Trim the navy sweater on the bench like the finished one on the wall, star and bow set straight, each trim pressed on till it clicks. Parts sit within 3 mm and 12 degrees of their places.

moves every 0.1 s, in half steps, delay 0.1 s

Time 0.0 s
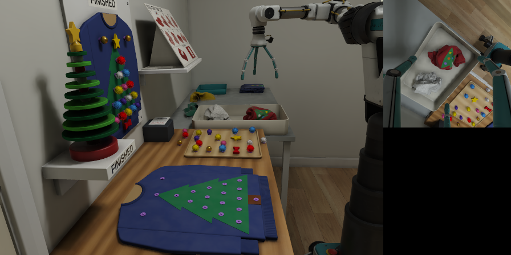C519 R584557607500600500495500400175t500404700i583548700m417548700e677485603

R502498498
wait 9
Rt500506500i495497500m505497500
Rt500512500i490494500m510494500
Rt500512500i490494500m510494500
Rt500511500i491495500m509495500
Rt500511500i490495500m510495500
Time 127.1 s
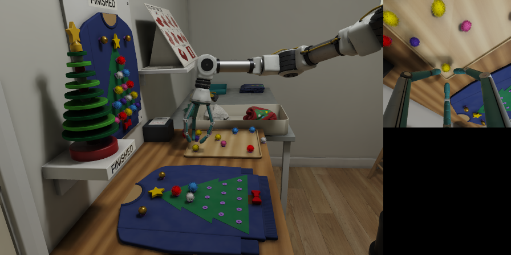C519 R500600506481597482520486403040t500474700i523513700m477513699e602534536

hold
hold
hold
R502510496t500502500i498499500m502499500
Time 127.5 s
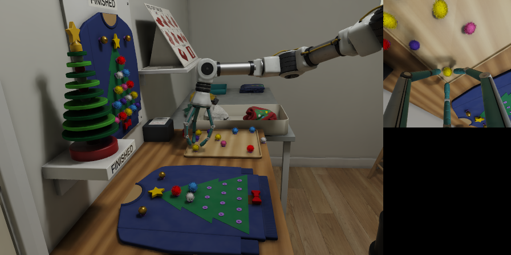C519 R500604508480597483520487403040t500474700i523513700m477513699e602535536

R504520496t500504499i494497499m505497499
R504522496t500502500i498499500m502499500
R502516496t500506500i495498500m504498500
Rt500504500i496498500
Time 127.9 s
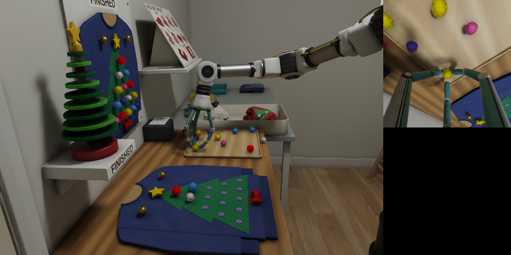C519 R500606508480597483520487403032t500477699i519511699m481511699e602536536

Rt500505500i496497500m504498500
R502498498t500504500i496497500m504498500
Rt500499500i500499500m504498500
Rt500503499i495497498m504497499
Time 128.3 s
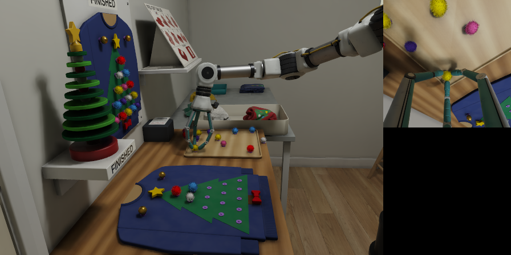C519 R500608507480597483520487403024t500482700i516509700m484510700e602537536

Rt500508497i490494496m509495496
R502486498t500507498i492496497m506496497
R502464496
R503442476i493495498m506496498
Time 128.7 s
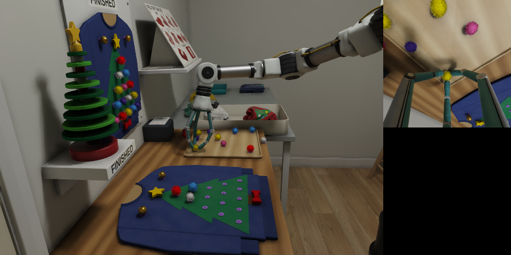C519 R500607507480597483520487403022t500482699i515509699m485509699e603537536

R503432444500498500500m507496498
R503438410500496500500
R505456384500494500500i492495498
R506476368500492500500i492495497
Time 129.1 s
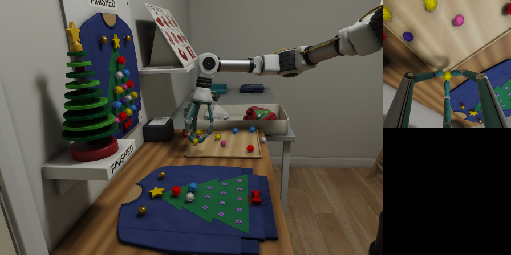C519 R500597498480596483521487403021t500483699i514508699m485509699e601534536

R508488360m507496498
R508494358500494498500
R508496358500492498500t500506498m508496497
R508496358500492500500
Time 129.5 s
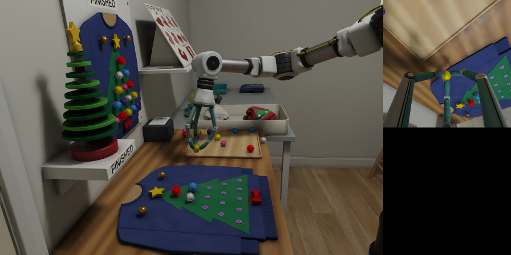C519 R501595476481597482524487404021t500483699i514508699m485508699e594536531

R506498358500492500500i492495497
R506498358500494500500i491495497
R506498358500494500500t500506498m508495497
R508498358500494500500
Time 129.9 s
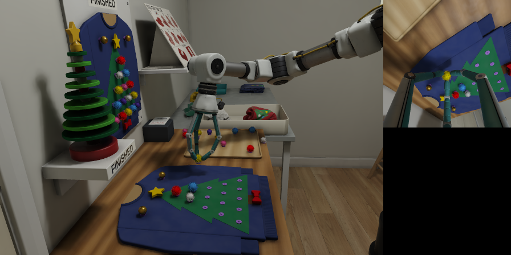C519 R502595453482597482528487405020t500483698i514508699m485508699e586539522

R508498358500492502500m509495497
R508498358i490494496
R508498360500492500500
R508498370
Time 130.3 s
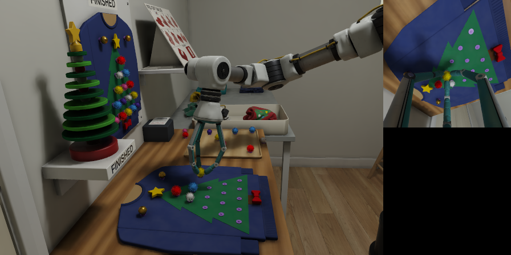C519 R503596430483597481532487406020t500484698i513508699m485508699e577541510

R507502386500494500500
R505508412
R506514438
R504514462
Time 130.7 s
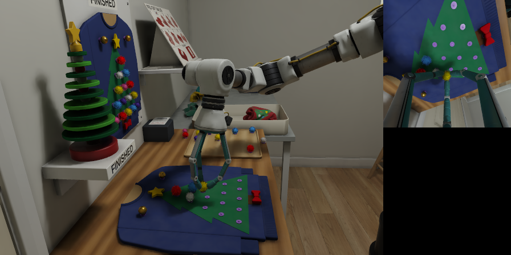C519 R504596413483597481534487407020t500484698i513508699m485508699e569542497

hold
hold
R502500496
hold
hold
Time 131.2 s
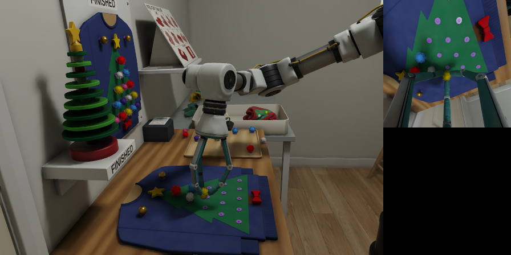C519 R505598409483597480535487407019t500484698i513508699m485508699e569543494

hold
R502516496
R504532494
R504538494
R504530496
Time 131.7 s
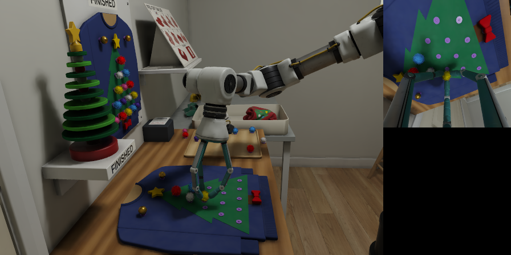C519 R505602409483597480535487407019t500484698i513508699m485508699e569544494

R502522498
R502516498
hold
hold
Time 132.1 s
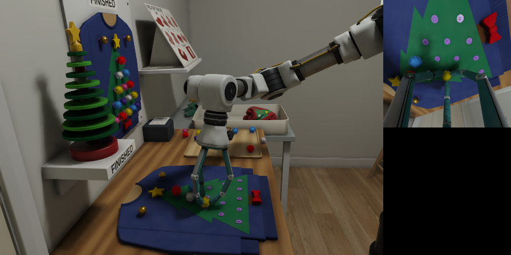C519 R505605409483597480535487407020t500483698i513508699m485508699e570546494

hold
R502510498t500512497i485491494m516492494
R502516498t500516495i480488492m520489492
R502524498t500517495i480487492m521489492
R502530498
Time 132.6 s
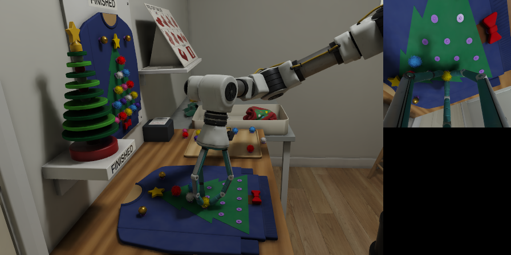C519 R505605409483596480535487407021t500482698i513508698m485508698e570546494

R502530498m521488492
hold
hold
R500514498
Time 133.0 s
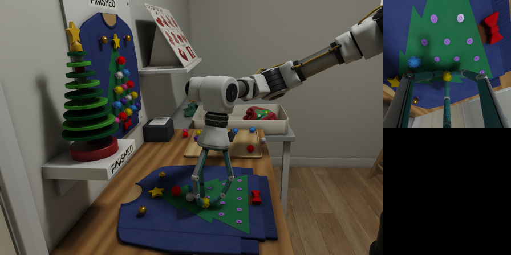C519 R505606409482596480535487407021t500482698i513508698m485508698e570547494

R500502498
R500496496
R502490496
Ri479487491
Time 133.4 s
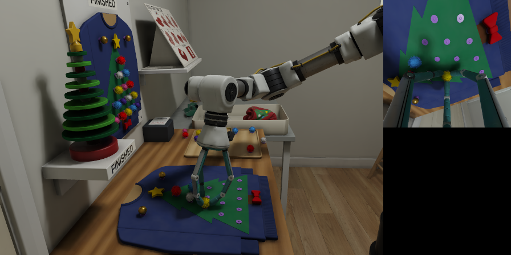C519 R505606409483597480535487407021t500482698i513508698m485508698e570547494

R502492496
hold
hold
R502496498t500509497i489494496m510494496
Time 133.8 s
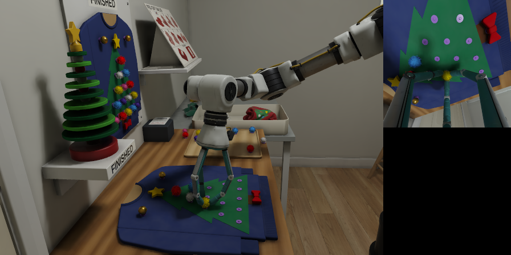C519 R505605409483597480535487407021t500482699i513508699m485508698e570546494

R502494498t500500499i499500500m499500500
R502474502t500499500i501500500
R503454510t500499500i501501500m499501500
R511444543500498500500t500499500i502501500m498501500
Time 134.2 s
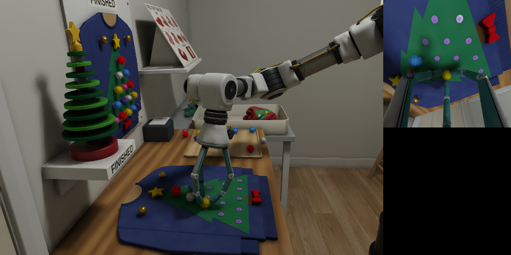C519 R505603409483597480535487407023t500480699i514508699m484508699e570546494

R519450579t500496500i505503500m496503500
R525464612t500497501i505503501m496503501
R530478628t500498501
R534492634i502501500
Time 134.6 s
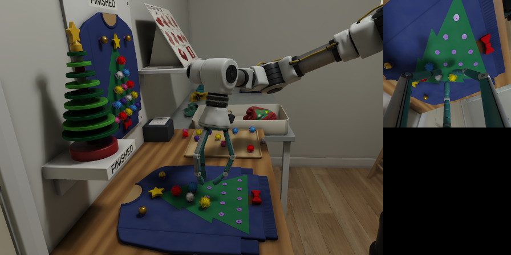C519 R508596422483597480535487407033t500477699i519511699m480511699e573543503

R534496636t500499500m499501500
R534498638e580480597
R532496638i501500500
R532498638
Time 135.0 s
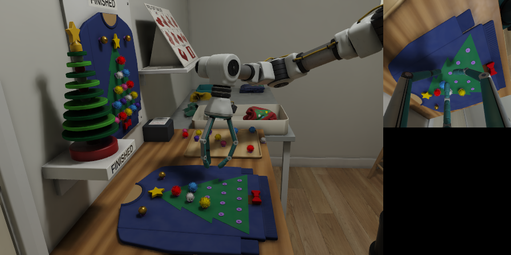C519 R512595442483597480535487407035t500476700i520512699m479512699e585541520

R532500636
R532498636
R532496636
R534498638
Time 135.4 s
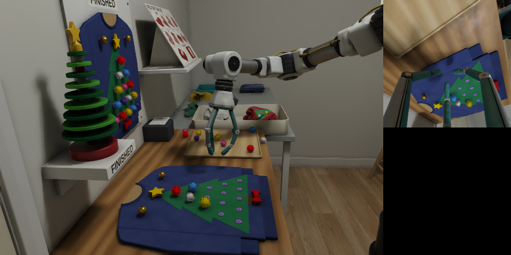C519 R518596468483597480535487407036t500476700i521512699m479512699e599537533

R532496638
R532498636
R532498636
R532502636
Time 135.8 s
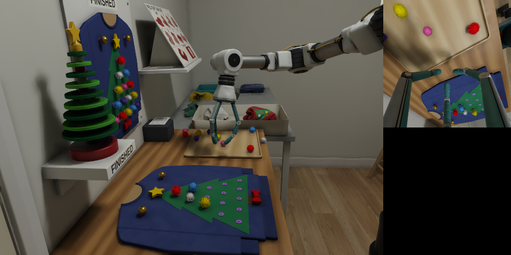C519 R523595491483597480535487407036t500475700i521512699m479512699e613532543

R532508632
R527520614
R521534587502498500500
R515540553
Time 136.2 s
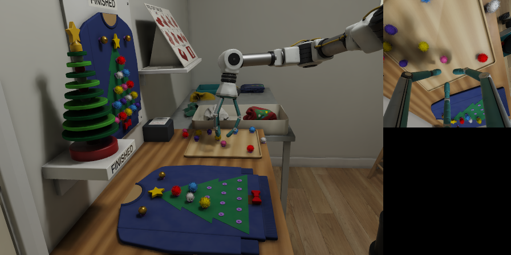C519 R527598512484597480536487408036t500475700i521512699m479512699e625527548

R508540527
R506528508
hold
R500504498
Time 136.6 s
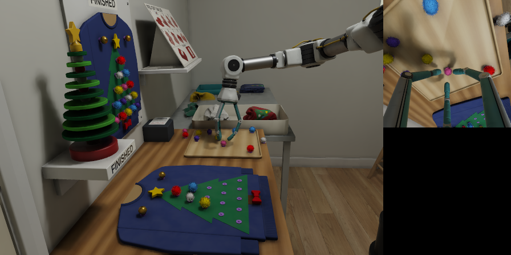C519 R529604517484597480536487408036t500475700i521512699m479512699e628528549

hold
hold
hold
R504508496t500502500i498499500m502499500
R508520494t500506498i493496498m507496498
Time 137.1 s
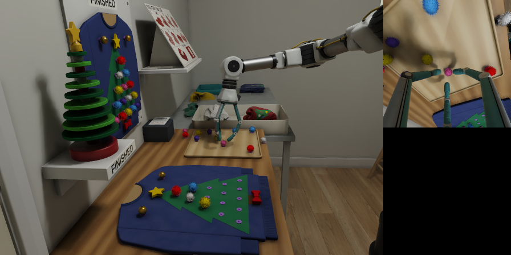C519 R529605517484597480536487408036t500475700i521512699m479512699e628528549

R508522494t500505500i496498500m504498500
R506516496t500508501i494497501m503498501
R502506496t500502501i498499501m502499501
Rt500505500i496498500m504498500
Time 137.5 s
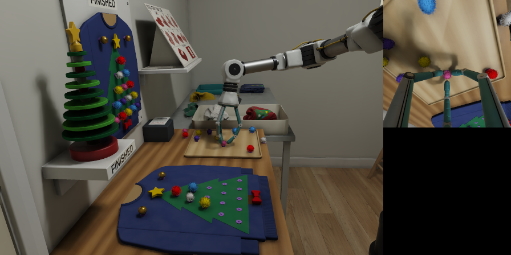C519 R529608517484597480536487408024t500482699i516509699m484509699e628529549

Rt500502500i499499500m501499500
Rt500506498i494496498m506497498
Rt500508497i490494496m511494496
Ri490494496
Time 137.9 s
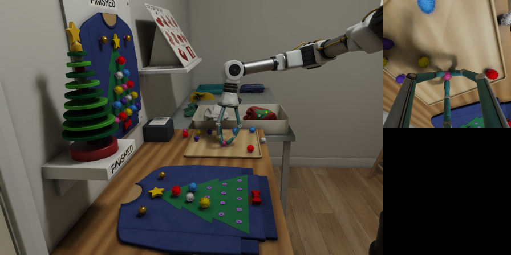C519 R529608517484597480536487408019t500485700i514508699m485509700e628529548

R502486496
R502464496
R497442480
R489428449
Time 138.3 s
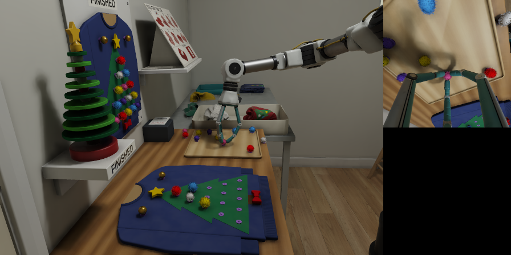C519 R529606517484597480536487408017t500486699i513507699m486508699e628529549

R481434415
R473452388
R470474372
R470488364
